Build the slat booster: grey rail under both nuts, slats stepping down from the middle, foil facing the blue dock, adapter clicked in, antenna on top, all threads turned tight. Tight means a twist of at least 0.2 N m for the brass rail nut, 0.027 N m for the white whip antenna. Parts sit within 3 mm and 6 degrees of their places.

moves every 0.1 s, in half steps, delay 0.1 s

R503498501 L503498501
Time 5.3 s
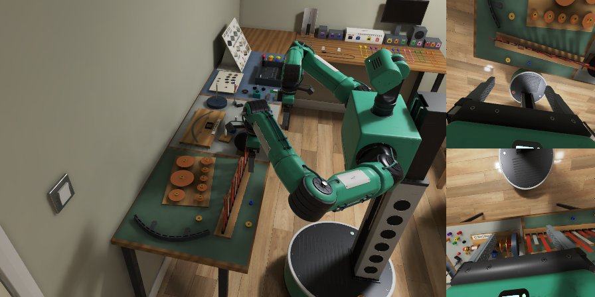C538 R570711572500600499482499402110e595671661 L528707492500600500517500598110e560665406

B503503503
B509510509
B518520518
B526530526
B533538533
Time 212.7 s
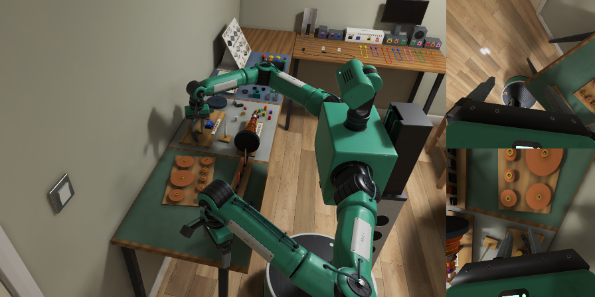C538 R471741581499600500402499483032e550687634 L496712398500600500454500589110e570681347

R535502376499514498500
R535502376498514501500e458496451
R535502376498514501500e456494445
R535502376499512498500e453494437
R535502376499512498500e455492432
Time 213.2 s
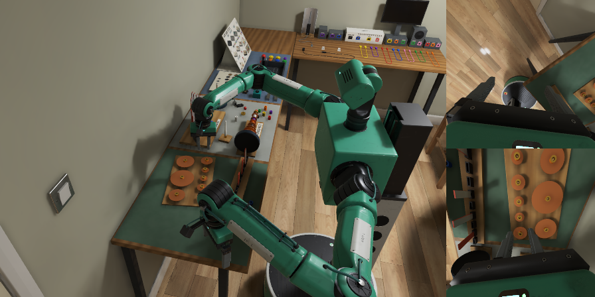C538 R480741547500600500400500495032e539685620 L496712398500600500454500589110e570681347

R533502377498514501500e455494425
R535502376498514501500
R536500377498514501500
R534500379500512500500
R533500377500512500500
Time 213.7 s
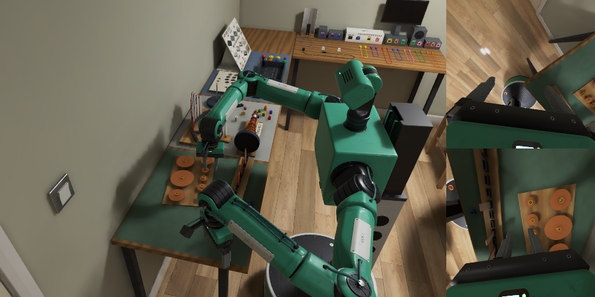C538 R489742513500600500400500508032e527684598 L496712398500600500454500589110e570681347

R535502376498514501500
R535502376498514501500
R534502379498512501500
R534502381498512501500
R531502388500512500500
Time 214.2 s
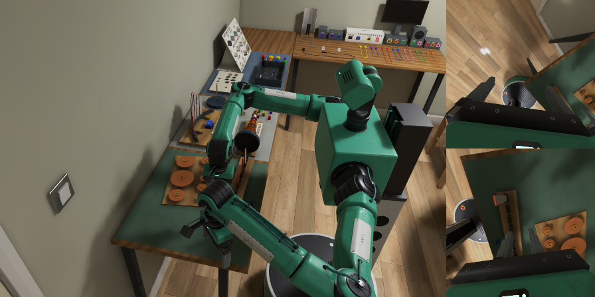C538 R498743476500600500402500522032e521684570 L496712398500600500454500589110e570681347

R525500411500510500500
R519500442498506501500
R509498474
hold
hold
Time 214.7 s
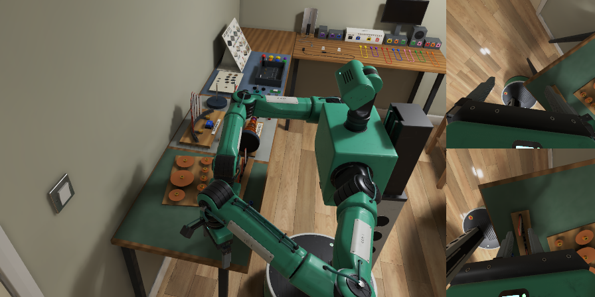C538 R501744465499600499403500525032e521684556 L496712398500600500454500589110e569681347

hold
R503498501
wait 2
R502498503
hold
R502498503
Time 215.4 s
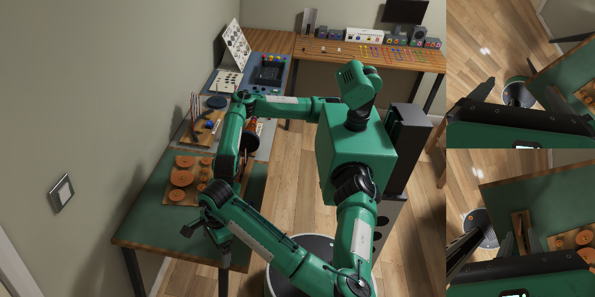C538 R501744465499600499403500525032e521684556 L496712398500600500454500589110e569681347

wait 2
R504516502
R504534502
R502542503
R501536502500502500468
R503520501
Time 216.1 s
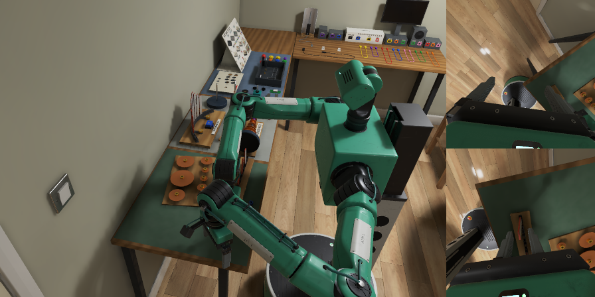C538 R501752465500600499403500526022e521688556 L495712398500600500454500589110e569681347

hold
hold
R502494503
R502478503
R499460503
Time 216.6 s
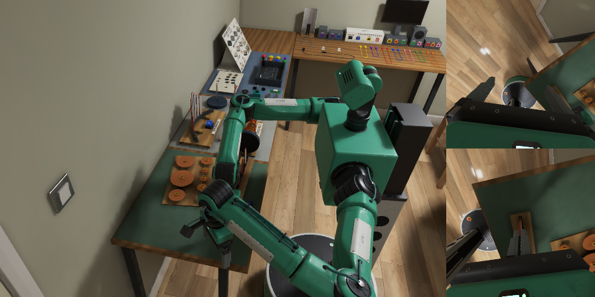C538 R501751465500600499403500526003e521688557 L495712398500600500454500589110e569681347

R483454507500510500500
R466458521500526500500
R464468562500546500500
R473480604498560501500e502478590
R484488628498566501500
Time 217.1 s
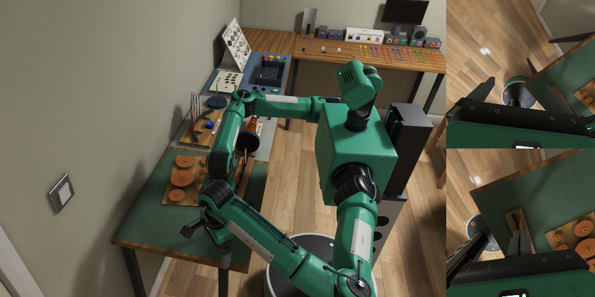C538 R495742474500600499413500549003e521682568 L495712397500600500454500589110e569681347

R494492631500566500500
R498494631502566499500
R497494629502566499500
R495492630499566498500
R497492632499566498500
